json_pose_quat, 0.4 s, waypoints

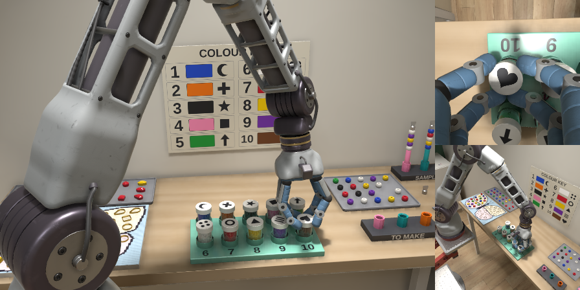R 544 -408 62, -20 -10 -98, 3 99 -11, 19, tips 21 -18 147, 18 17 146, -18 7 143, -18 -9 144. Camera -156 -170 537, 92 -8 -39, -10 -99 -3
{"arm": {"position": [0.544, -0.408, 0.062], "rotation": [0.098, -0.019, -0.994, 0.053], "gripper": 0.019, "thumb": [0.021, -0.018, 0.147], "index": [0.018, 0.017, 0.146], "middle": [-0.018, 0.007, 0.143], "ring": [-0.018, -0.009, 0.144]}}

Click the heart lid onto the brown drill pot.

{"arm": {"position": [0.544, -0.408, 0.063], "rotation": [0.098, -0.019, -0.994, 0.054], "gripper": 0.031, "thumb": [0.019, -0.024, 0.146], "index": [0.018, 0.024, 0.146], "middle": [-0.018, 0.023, 0.146], "ring": [-0.018, -0.023, 0.145]}}
